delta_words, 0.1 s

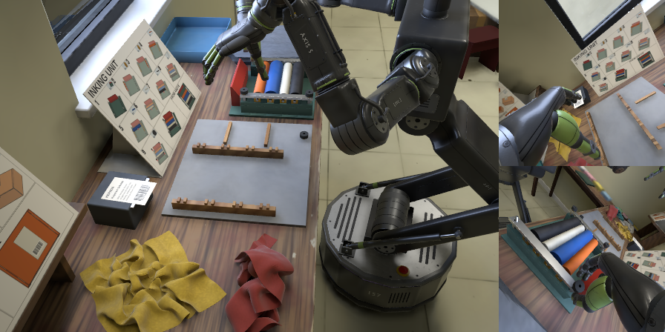R -19 737 1374, -1 100 0, 13 0 -99, 31, tips 15 24 124, 24 70 125, 6 71 125, -10 40 66, -21 39 60. L -50 501 844, -1 100 0, 99 1 -11, 96, tips 15 12 123, 21 -106 124, 4 -106 125, -13 -107 122, -28 -104 102. Base. Camera 829, -3 67 74, 100 5 0

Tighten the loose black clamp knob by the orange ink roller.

R up 1 away 2 tipaway 1 close 1t500500500i500501500m500500500r500500500l500500499 L right 1 up 1 away 2 tipaway 0 B500500500
